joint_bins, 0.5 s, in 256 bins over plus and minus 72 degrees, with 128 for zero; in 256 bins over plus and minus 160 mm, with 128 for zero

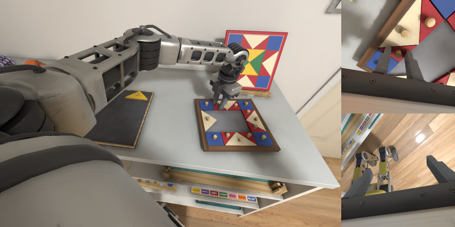R joints -7 107 34 132 -59 97 -130, 274 -296 1059, 0 0 -100, 0 -100 0, 110. L joints 84 24 -97 62 -90 80 14, 564 165 834, 0 0 -100, -41 -91 0, 29. Torso joints 371. Base. Head 39 47. Camera 102 50 1243, 53 43 -74, 63 -78 0

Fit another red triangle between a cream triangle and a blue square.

128 128 128 128 128 128 128 255 134 142 129 148 129 133 132 68 128 128 128 128 128 128
